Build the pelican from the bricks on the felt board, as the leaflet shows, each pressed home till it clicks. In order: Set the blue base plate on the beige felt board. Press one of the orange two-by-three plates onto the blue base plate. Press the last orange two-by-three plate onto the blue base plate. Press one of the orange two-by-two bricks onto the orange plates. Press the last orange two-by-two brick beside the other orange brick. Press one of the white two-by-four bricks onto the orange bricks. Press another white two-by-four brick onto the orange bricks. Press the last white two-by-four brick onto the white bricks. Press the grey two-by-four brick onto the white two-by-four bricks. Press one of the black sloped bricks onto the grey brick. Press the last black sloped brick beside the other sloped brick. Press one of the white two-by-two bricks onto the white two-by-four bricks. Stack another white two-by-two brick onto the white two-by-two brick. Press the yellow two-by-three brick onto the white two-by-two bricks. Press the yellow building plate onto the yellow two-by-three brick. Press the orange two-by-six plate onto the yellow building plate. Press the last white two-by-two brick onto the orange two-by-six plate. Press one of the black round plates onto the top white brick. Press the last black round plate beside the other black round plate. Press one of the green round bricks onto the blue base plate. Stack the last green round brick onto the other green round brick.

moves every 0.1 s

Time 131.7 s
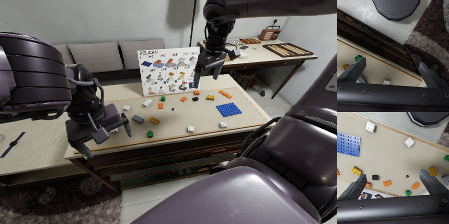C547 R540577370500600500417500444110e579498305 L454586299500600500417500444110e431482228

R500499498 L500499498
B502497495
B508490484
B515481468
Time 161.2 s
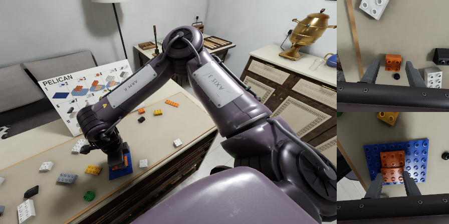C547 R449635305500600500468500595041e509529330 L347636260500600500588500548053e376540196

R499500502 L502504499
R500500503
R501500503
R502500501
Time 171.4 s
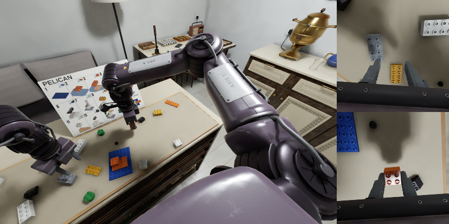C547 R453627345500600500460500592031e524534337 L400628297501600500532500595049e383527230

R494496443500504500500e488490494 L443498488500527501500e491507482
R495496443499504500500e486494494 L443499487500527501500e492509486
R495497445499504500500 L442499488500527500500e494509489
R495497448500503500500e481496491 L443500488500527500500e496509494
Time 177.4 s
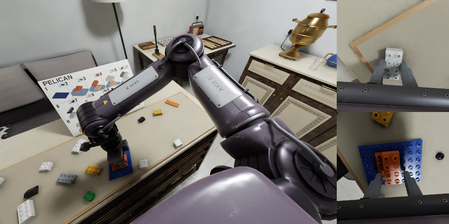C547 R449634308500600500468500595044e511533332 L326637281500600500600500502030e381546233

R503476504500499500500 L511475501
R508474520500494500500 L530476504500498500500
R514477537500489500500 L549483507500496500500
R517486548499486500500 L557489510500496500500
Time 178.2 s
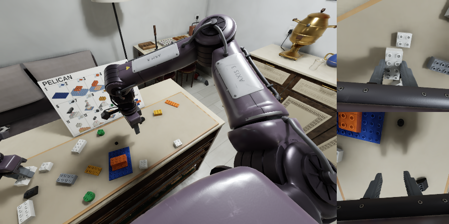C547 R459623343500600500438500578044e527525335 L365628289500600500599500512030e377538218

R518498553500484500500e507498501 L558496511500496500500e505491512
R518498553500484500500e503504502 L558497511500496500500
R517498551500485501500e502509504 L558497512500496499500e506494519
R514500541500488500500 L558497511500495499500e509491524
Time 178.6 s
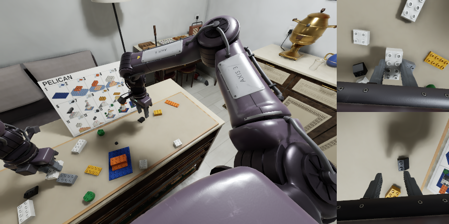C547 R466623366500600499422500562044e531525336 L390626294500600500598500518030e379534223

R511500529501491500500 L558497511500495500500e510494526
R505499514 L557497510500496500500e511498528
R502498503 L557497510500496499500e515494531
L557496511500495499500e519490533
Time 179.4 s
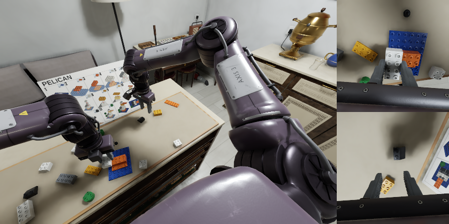C547 R468623371500600500418500558044e530526336 L438625304499600500595501531030e393529249

L520508503500499499500
L508506501
hold
hold
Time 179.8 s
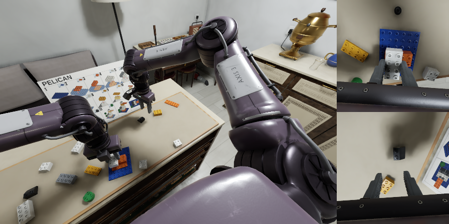C547 R468623371500600500418500558044e530526336 L441627304500600500595500532030e396531252

hold
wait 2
L499500498
R499499498 L498500498
hold
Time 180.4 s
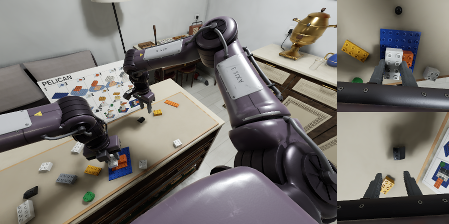C547 R468623371500600500418500558044e530526336 L440627304500600500595500532030e395531252

R500499498 L499499499
hold
hold
L501502498
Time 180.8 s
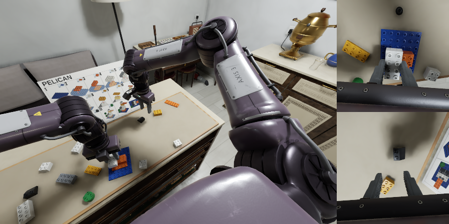C547 R468623371500600500418500558044e530526336 L440627304500600500595500532030e395531252

L501504498
L500505498
L500504499
L498502500501499500500
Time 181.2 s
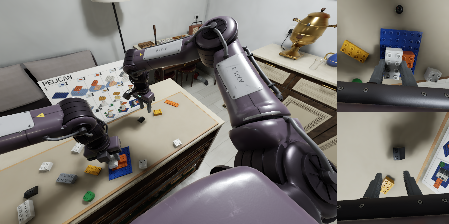C547 R468623371500600500418500558044e530526336 L440629304500600500595500532030e395532253

L497501500
L499501500500500500500
L502500500
L501500498
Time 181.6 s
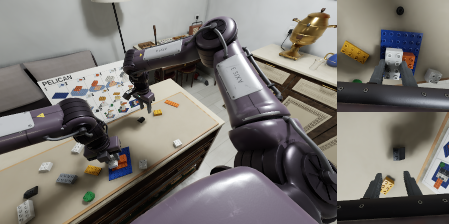C547 R468623371500600500418500558044e530526336 L440629304500600500595500532030e395533252

L499500496
L499500498
L500501500
L501505500
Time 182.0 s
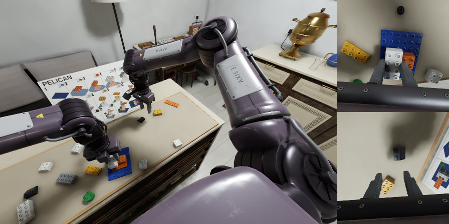C547 R468623371500600500418500558044e530526336 L440629304500600500595500532030e395533252

L501509499
L501509498
hold
L501504499
L501501499
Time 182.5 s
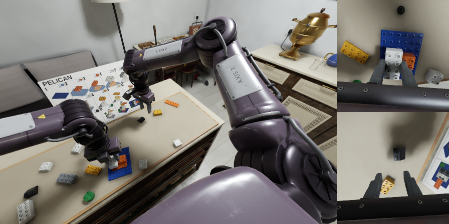C547 R468623371500600500418500558044e529526336 L440630304500600500595500532030e395533253

L501500499
hold
hold
L501500499500500500540
L501500499500500500540
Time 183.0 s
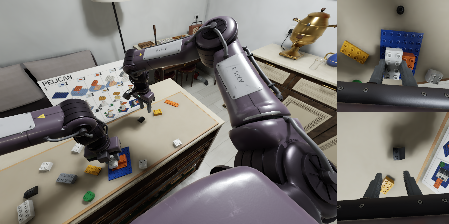C547 R468623371500600500418500558044e530526336 L440630304500600500595500532030e395533253

L500500499500500500540
L500500499500500500540
L500499499500500500530
hold
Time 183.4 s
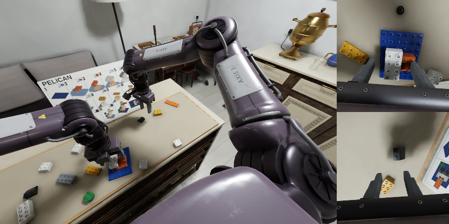C547 R468623371500600500418500558044e530526336 L440630304500600500595500532080e395533253

hold
hold
L499492499
L498479499500499500500e500486495
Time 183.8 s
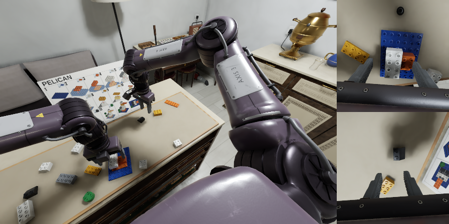C547 R468623371500600500418500558044e530526336 L440628304500600500595500532082e395533252

L486475504500491500500e502476492
L467481512500479500500e497486490
L453492518500471500500e493500492
L447503520500468500500e493509496
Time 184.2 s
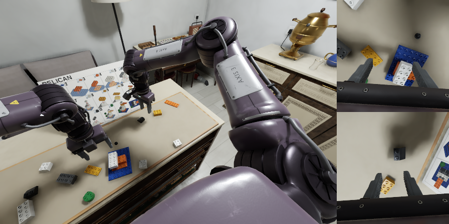C547 R468623371500600500418500558044e529526336 L427621310500600500582500557082e393527248

L446508520500468500500e495513500
L446508520500468500500e498514504
L447507520501467501500e502513508
L448508519501467501500
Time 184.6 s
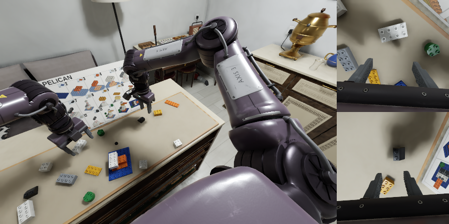C547 R468623371500600500418500558044e530526336 L401625320500600500539500592082e392532249

L456512516500473500500
L471517511500482500500
L485516506501490501500
L495508501
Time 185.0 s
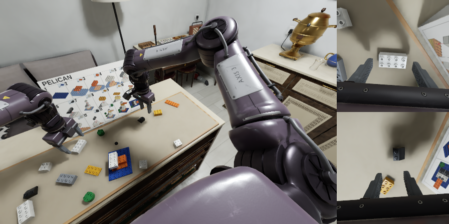C547 R468623371500600500418500558044e530526336 L389632325500600500516500599082e394539253

hold
hold
L501499499500500500500
hold
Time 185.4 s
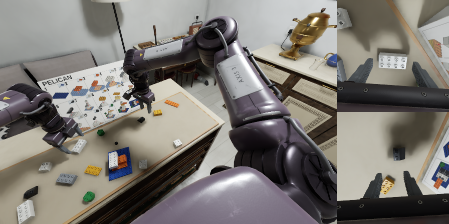C547 R468623371500600500418500558044e530526336 L389632325500600500516500599082e394539253

hold
L502506498500499500500
L504512497
L503514497
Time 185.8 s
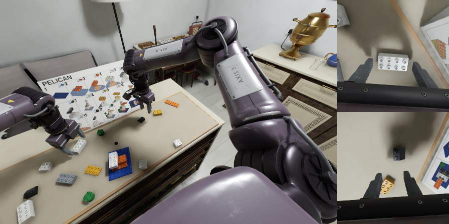C547 R468623371500600500418500558044e530526336 L390635324500600500515500599082e394541253

L501511498
L501507499
hold
hold
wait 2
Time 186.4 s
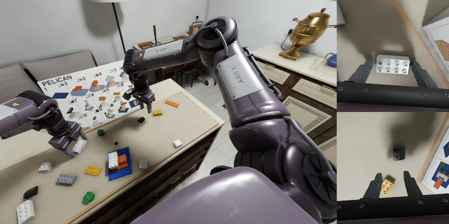C547 R468623371500600500418500558044e530526336 L390638325500600500515500599082e394543254

L500499498500499500460
L500499498500499500460
L500499499500500500460
L501499499500500500460
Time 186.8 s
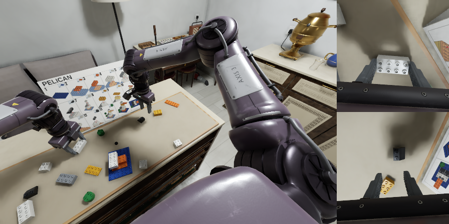C547 R468623371500600500418500558044e530526336 L390638325500600500514500599063e394543254

L501500498500500500460
L501500498500500500490
L501497498500500500490
L503487498500500500490
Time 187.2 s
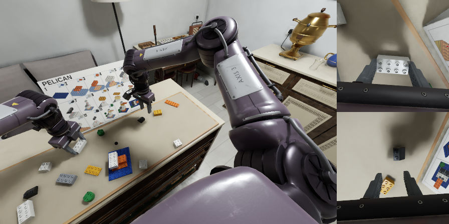C547 R468623371500600500418500558044e530526336 L390637324500600500514500599062e394543254

L508475497500499500500
L524472492500494500500
L541475486500490500500e499480493
L550481483500489500500e501482496
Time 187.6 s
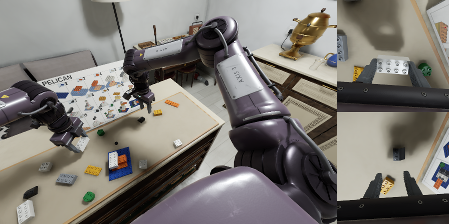C547 R468623371500600500418500558044e530526336 L403626321500600500504500600062e393535250

L553486483500488500500e505483500
L553489484500488500500e507486503
L553489484499488499500e510485505
L553488483499488499500e510490507
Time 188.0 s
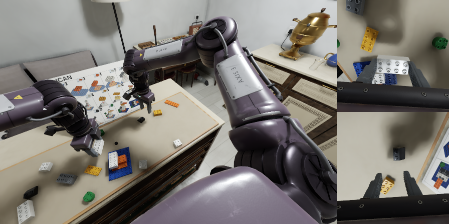C547 R468623371500600500418500558044e530526336 L426621314500600500486500599062e395528250

L553488483500488500500e513489509
L551493484500488500500e516490512
L545498485500489499500e515496513
L529508490500493499500
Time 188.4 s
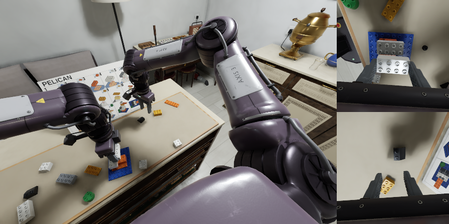C547 R468623371500600500418500558044e529526336 L446619308500600500470500595062e400524254

L512514495500497499500
L503511498
L500503499500499500500
hold
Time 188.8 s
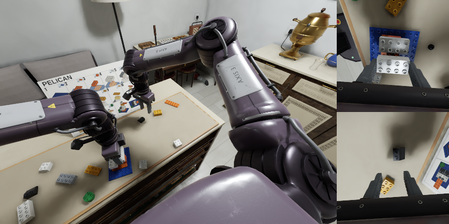C547 R468623371500600500418500558044e530526336 L448623307500600500468500595062e401527256

hold
L500506498
L499512497
L498513496
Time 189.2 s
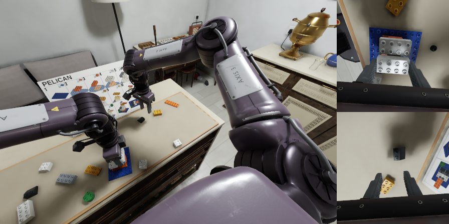C547 R468623371500600500418500558044e530526336 L448627307500600500468500595062e401528257

L498510497
L498507497
L499504498
L499501500
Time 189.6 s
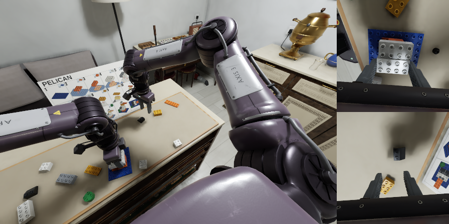C547 R468623371500600500418500558044e530526336 L447629306500600500468500595062e400530257

L498501502
L499501503
hold
L501500498
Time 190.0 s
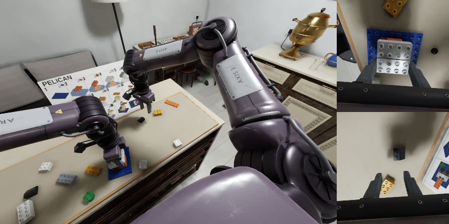C547 R468623371500600500418500558044e530526336 L447629307500600500468500595062e401530257

L501501497
L502505496
L502509497
L501509497
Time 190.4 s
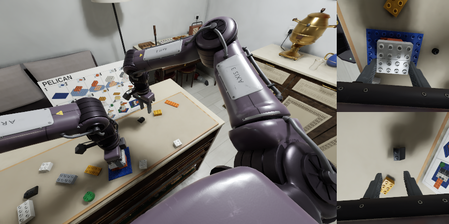C547 R468623371500600500418500558044e530526336 L447630307500600500468500595063e401531258

hold
L501504497
L501501498
L501500498
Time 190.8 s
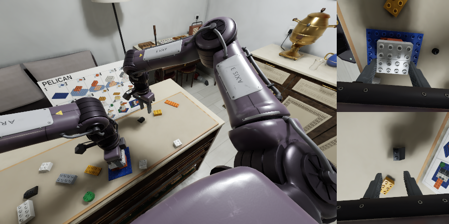C547 R468623371500600500418500558044e529526336 L447630307500600500468500595062e401531257

hold
hold
L501500498500500500513
hold
hold
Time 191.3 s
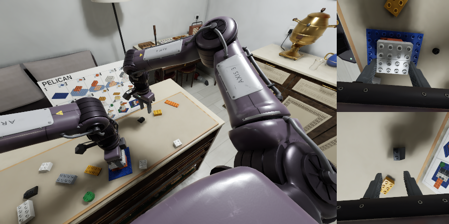C547 R468623371500600500418500558044e530526336 L447630307500600500468500595062e401531257

hold
hold
hold
L499492499
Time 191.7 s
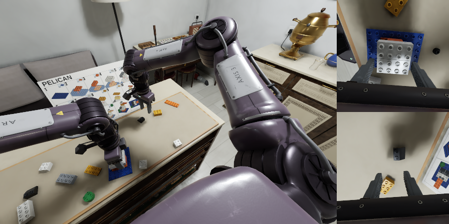C547 R468623371500600500418500558044e530526336 L447630307500600500468500595075e401531257

L498480498500501500500e500487495
L489475492500505500500
L473479482500512500500
L460488474500517500500
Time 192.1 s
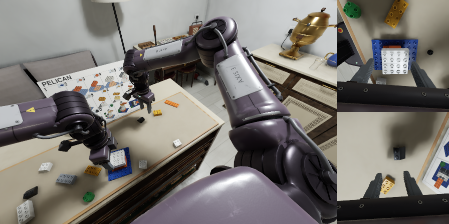C547 R468623371500600500418500558044e529526336 L439621302500600500480500598075e396525251

L453497471500519500500
L452503470500520500500e476496460
L453505470500521500500e480497460
L454504471500521500500e482500460
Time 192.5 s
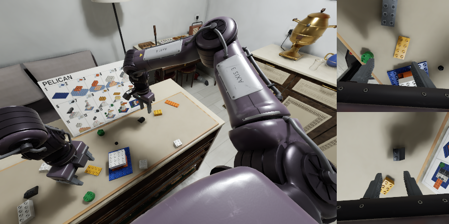C547 R468623371500600500418500558044e530526336 L419622290500600500511500599075e386523233

L454504471500520500500e485502460
L454505471500520500500e487505461
L454505471500521501500e487514461
L454505471500521501500e489516461
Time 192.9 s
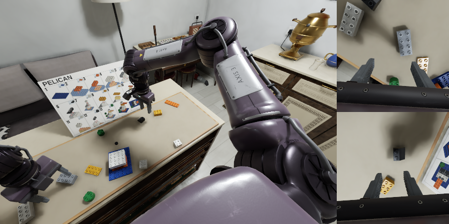C547 R468623371500600500418500558044e530526336 L398625277500600500540500591075e379526213

L454505470500520501500e494512464
L454504471500520501500e497510467
L454504472500521501500e497517469
L462508477500518500500
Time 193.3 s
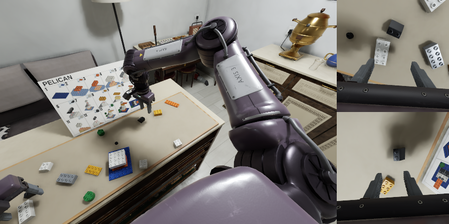C547 R468623371500600500418500558044e530526336 L378627265500600501566499575075e377532196

L475515483499512500500
L487515491499506501500
L496507498e498507502
L501500500e499504502
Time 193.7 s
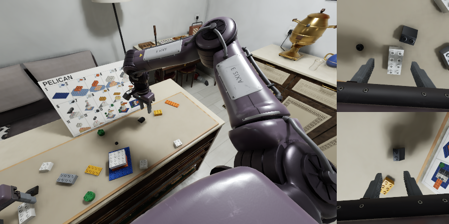C547 R468623371500600500418500558044e530526336 L372632262500600500572500570075e377536193

hold
hold
hold
hold
hold
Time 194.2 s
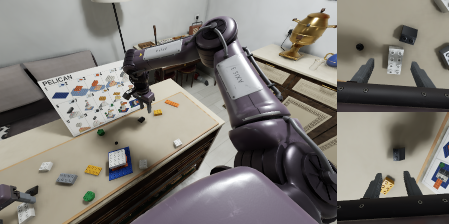C547 R468622371500600500418500558044e530526336 L372632262500600500572500570075e377536193

L503499501
hold
hold
hold
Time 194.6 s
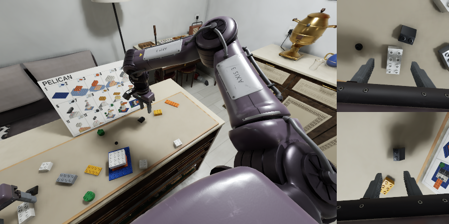C547 R468623371500600500418500558044e530526336 L373632262500600500572500570075e377536193

L503506500500500500474
L505512500
L504513500e497509505
L502511499
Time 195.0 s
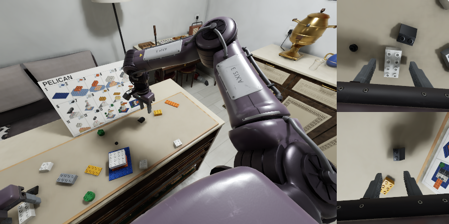C547 R468623371500600500418500558044e530526336 L374637263500600500572500570062e376539194

L501507499
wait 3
L501499499
hold
hold
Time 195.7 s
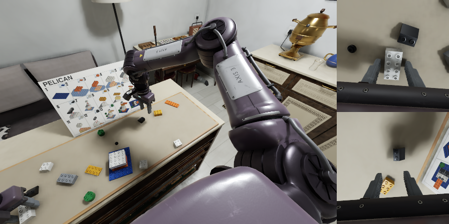C547 R468623371500600500418500558044e530526337 L374639263500600500572500570049e376540195

hold
L501499500500501500460
L501499500500501500460
L501499499500500500460
hold
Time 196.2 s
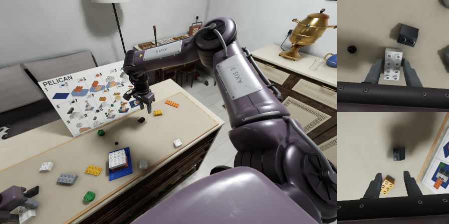C547 R468623371500600500418500558044e530526336 L374639263500600500572500569036e376540195

L502499499500500500464
hold
L501491500
L502478500
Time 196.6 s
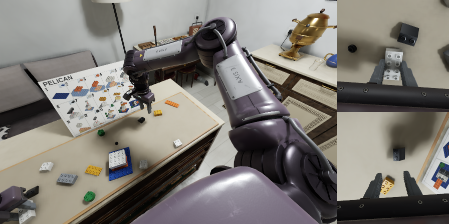C547 R468623371500600500418500558044e530526337 L374638262500600500572500569030e376540194

L510470505501507501500
L524470512500518501500
L535476518499527500500
L540486522499531500500e501485530
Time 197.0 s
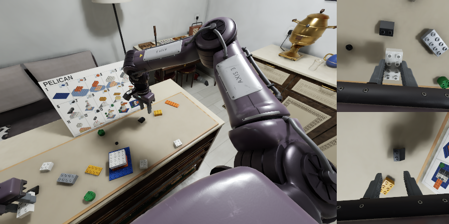C547 R468623371500600500418500558044e530526337 L383626268500600500587500550030e376535197

L541494523500533500500e502486532
L541496522500533499500e504487535
L542496521500532499500e505488536
L542497521501532500500e508490538
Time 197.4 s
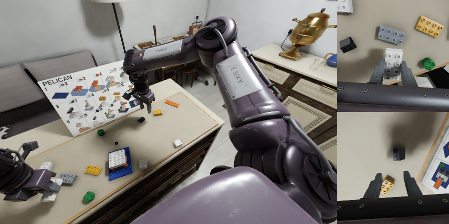C547 R468623371500600500418500558044e530526336 L400623277500600500600500502030e378529211

L542496522501533500500
L541496522500533500500
L541496522500532500500
L541496522500532499500
